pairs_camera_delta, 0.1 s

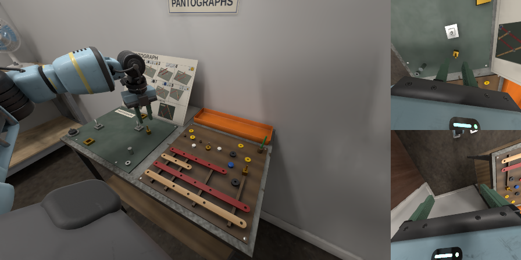R 301 141 121, 0 78 63, -83 -36 44, 110. L -204 -48 584, 0 78 62, 80 -37 47, 30. Base. Head 34 39. Camera 414, 0 -78 -63

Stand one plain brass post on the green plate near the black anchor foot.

R: position x=+0 y=+0 z=+0 | L: position x=+0 y=+9 z=+8 rotation rx=+0.1 ry=+0.0 rz=+0.0 | base forward=+0 left=+0 turn_left=+0.0
